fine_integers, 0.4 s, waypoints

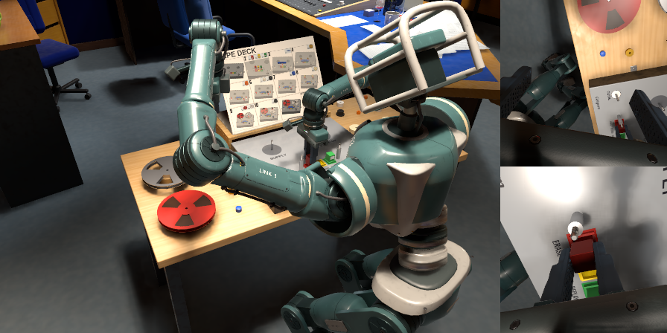R 347 -55 109, 0 0 -100, 96 -26 0, 23. L 369 299 374, 0 0 -100, 76 -65 0, 110. Base. Camera -332 768 838, 62 -52 -59, -65 -76 -2
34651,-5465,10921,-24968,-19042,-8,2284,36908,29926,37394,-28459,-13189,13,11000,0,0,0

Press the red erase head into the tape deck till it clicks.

34648,-5563,9879,-24971,-19048,-5,29,36911,29932,37385,-28458,-13190,16,11000,-1,-8,1
